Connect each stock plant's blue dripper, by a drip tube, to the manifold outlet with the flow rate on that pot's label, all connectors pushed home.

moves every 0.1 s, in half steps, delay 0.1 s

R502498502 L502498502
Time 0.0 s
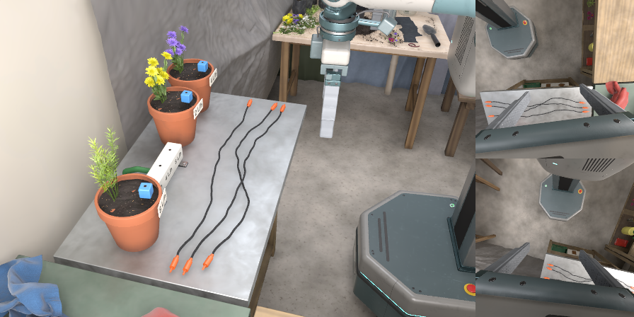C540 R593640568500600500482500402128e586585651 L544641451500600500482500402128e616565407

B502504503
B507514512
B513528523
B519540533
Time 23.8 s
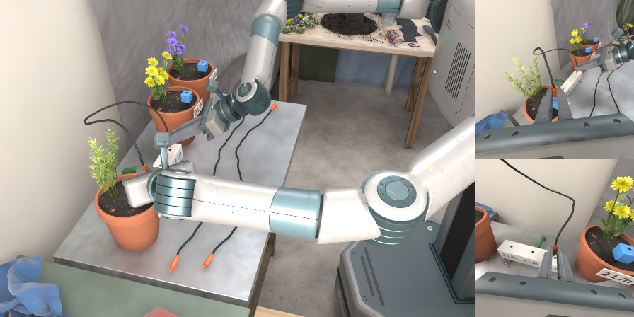C540 R451697508417554511513501599012e533624574 L448670443462550578590500544011e559638383

hold
hold
hold
R502498504 L505496506
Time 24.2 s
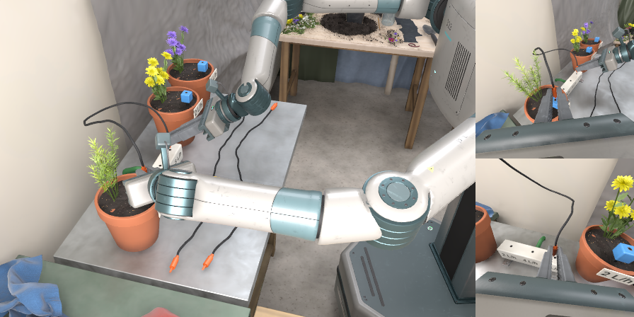C540 R451697508417554511513501599012e533625574 L448670443461550578589500545011e560638383

R503498506 L505496508
hold
hold
hold
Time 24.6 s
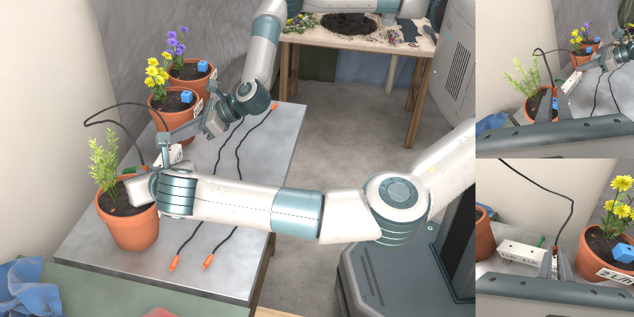C540 R451697508417554511513501599012e533625575 L448670443461550578589500545011e560638383

hold
R498504504e499502492 L498502500500502500500
R495512509502500502500 L496508498
R495516507 L496512500
R500516504 L498512500
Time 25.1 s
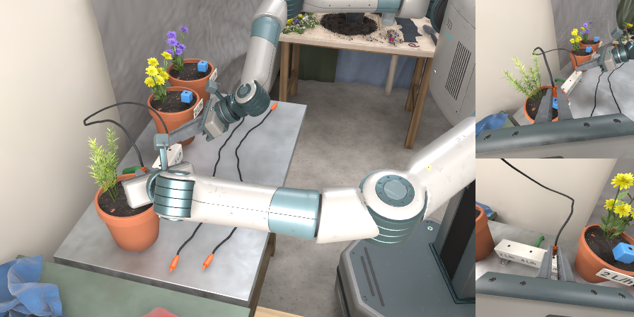C540 R451699509417554511513500599012e533625574 L447671443462550578590500544011e559638384

R502516502500500500500 L502516500
R504520502500500498500 L502520500498500500500
R504530502499500494500 L502530502496500498500
R502542502499500492500 L502542500494502497500
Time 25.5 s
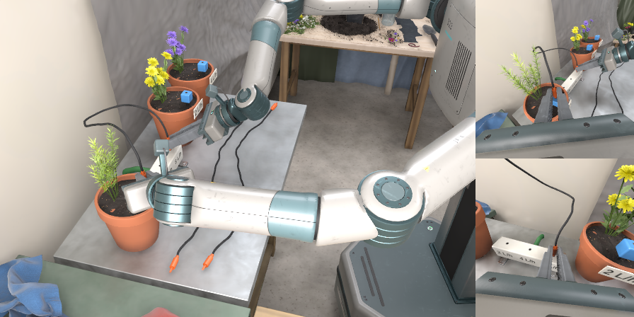C540 R451701509416554511513500599012e533627574 L447674443462549578590500544011e558640385

R504554502499500488500 L500556498493502495500
R504564500499500486500 L502566496491502491500
R504572500498500484500 L500574496
R506568499 L502570496489502489500
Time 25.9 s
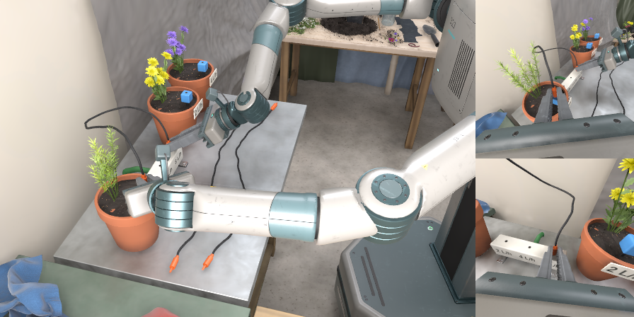C540 R451704509417554511514500599012e533630573 L447676443462549578590501543011e557642387

Re502516496 L500572496
R504558502 L500562498
R504540502499500488500 L500542500489500493500
R502522502499500494500 L500520502494500497500
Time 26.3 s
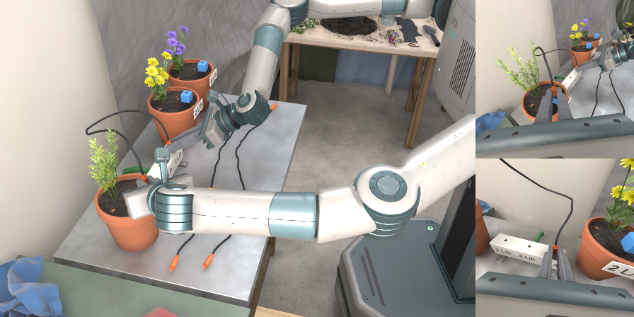C540 R451704509416554512514500599012e533631572 L447677443462549579590500543011e556642389

R500506502500498498500 L500504504496500498500
R500494502500498500500 L502492504498498500500
R500492502 L502490504
hold
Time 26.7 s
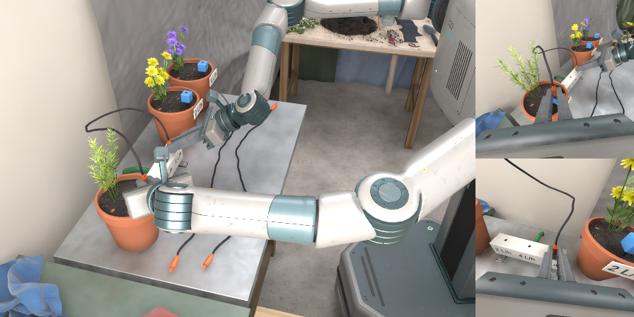C540 R451704509416554511513500599012e533630573 L447677443462549578590500544011e558642386

R500490502500500502500 L502490504
L502490504500500502500
hold
hold
R500492502500500502519 L502490504500500502519
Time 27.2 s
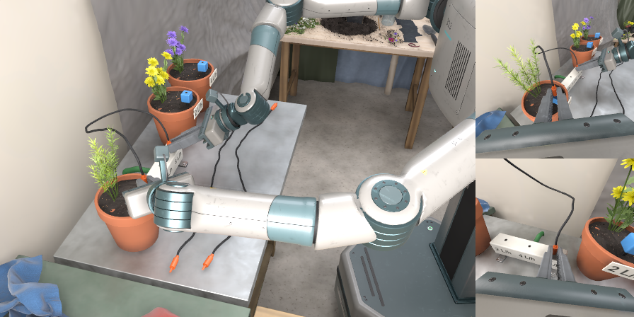C540 R451704509417554511513500599012e533629574 L447677443462550578590500544011e559642385

hold
hold
hold
R504500500 L504500500
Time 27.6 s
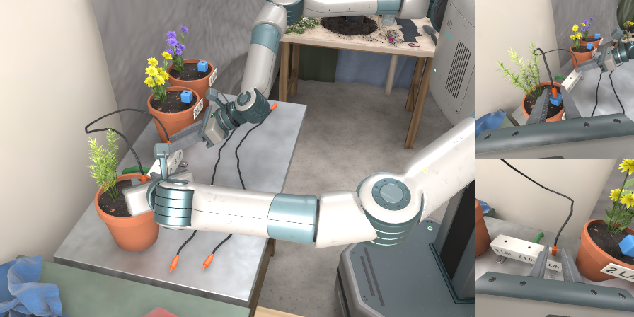C540 R451703510416553511513500599031e533629574 L447676443462550578590500544030e558641385

R522492498502498498500 L512492485498500500500
R544484497504496496500e499478506 L521486468494504501500
R559480504507490489500 L528484457484508504500e507474485
R564484513510486483500 L530490457476512504500e503464490
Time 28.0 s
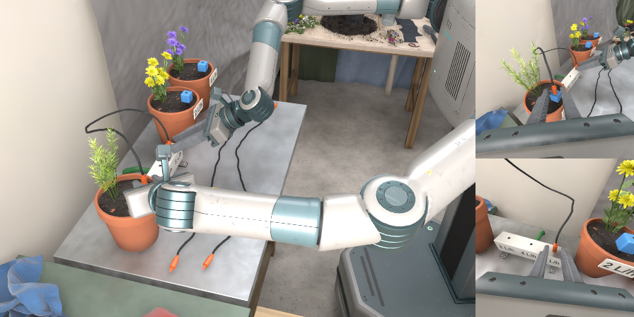C540 R455702509417555511511498599031e533627574 L449675439463551577591502543030e560640383

R563488524516482476500 L528498461468516505500
R564492532517478472500 L527506465464518506500
R562494540519476470500 L525510471462520506500
R561494546519476470500 L525512473460520506500
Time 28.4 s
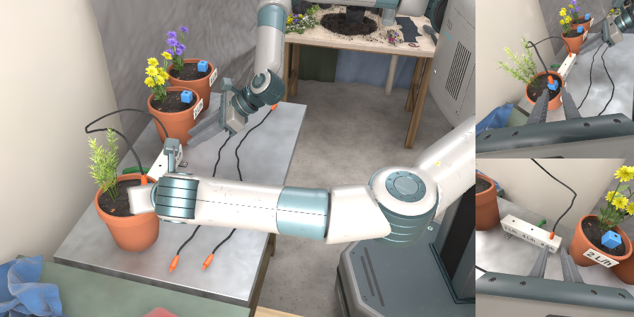C540 R467700513425566507498488599031e534618581 L453675432468564570594512532030e561634380

R560494554521476470500 L524516477460520506500
R559496560521476468500e517452550 L522520478460520506500
R557498564519478468500e519454550 L522522482460520506500
R553498569519478470500e521456550 L520522482460520506500
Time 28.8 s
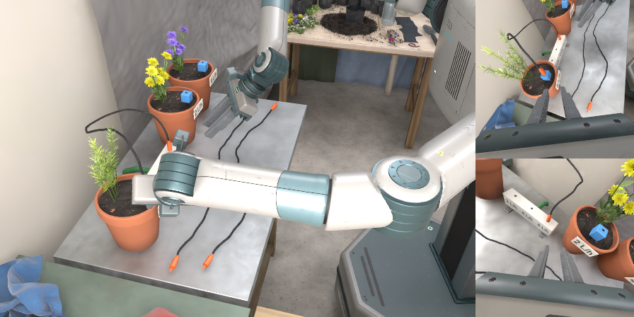C540 R477700522438578505479477595031e537609592 L457679427473578556596522515030e561628380

R552498573519476470500 L518524484462520506500
R548498577521476470500 L519526486462520506500
R546498578519476468500 L517526488462520506500
R545500580519476468500 L517528490461520508500
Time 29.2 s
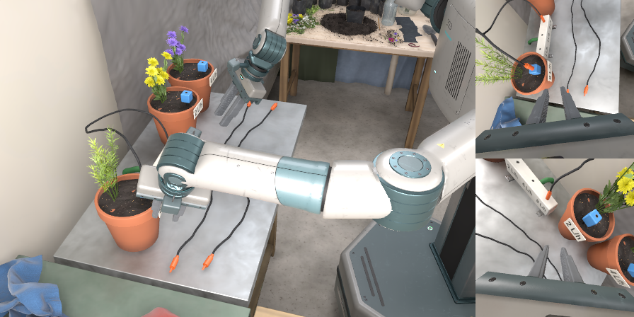C540 R486699536452588507461471587031e541601602 L460684424476589539596528497030e561625380

R541500582519476470500e522478540 L515528490461520508500
R539502582521478470500 L513528493460520506500
R537502583521478470500 L511530493460520506500
R537504583521476470500 L509530493462520506500
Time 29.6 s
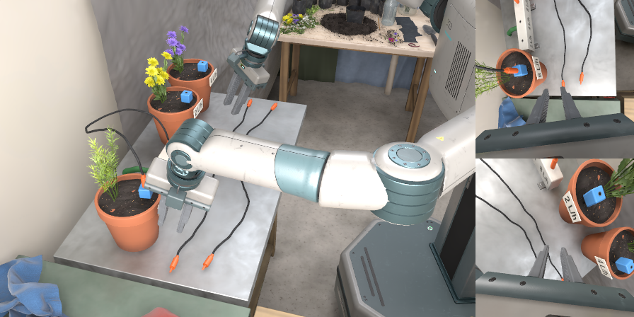C540 R494700550469594513443471577031e546597610 L463689422475595519593529477030e561622380

R535504581519476470500e512518535 L509530493462520506500
R532504579521476470500e507526529 L508530495462518506500
R530506577521476470500 L506530497461518508500
R528508574521476470500 L504530500461520508500
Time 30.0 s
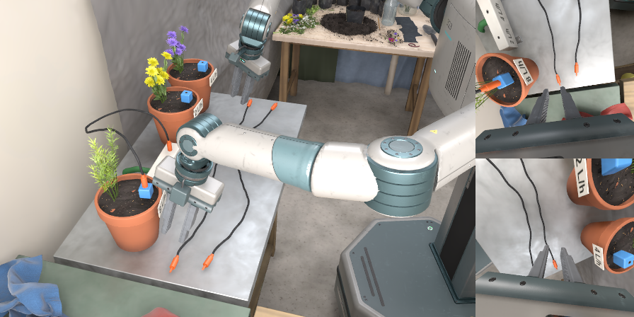C540 R500701565484597521427474563031e549598617 L464695421472596499588525460030e559620382

R525510570519476470500 L502530500460520506500
R525512564519476470500e494524501 L500530500462520506500
R522514558521476472500e490538497 L498530502462520506500e472500537
R520518552521478472500 L496530502462520506500
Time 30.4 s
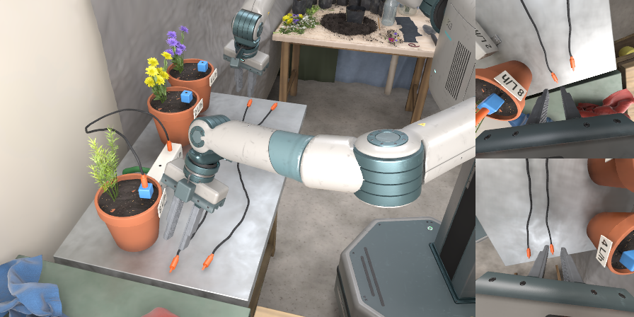C540 R504703578499595531414483548031e549601619 L464701420466592480581517443030e556620387

R516522543519478474500 L493530507464518506500
R514526535518480476500 L491530507468516505500
R510530521516482478500 L489532509470514505500
R507530511514484480500e476540466 L489528507475512507500
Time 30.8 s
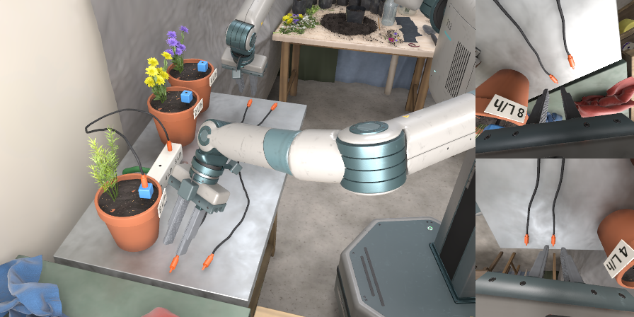C540 R507708585509590543406493534031e547606617 L462707421460585464573506432030e552621393

R505522506509490487500e481534474 L492520505482508504500
Re491522489
hold
hold
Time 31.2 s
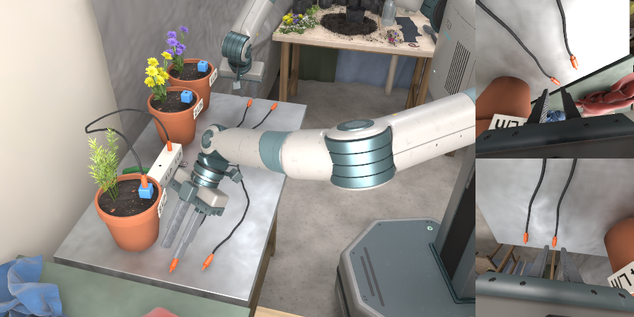C540 R507711586514587548404499528031e544611613 L460711422457580458570500428030e549623398

hold
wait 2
R502498498 L502498498
R502498496 L502498496
hold
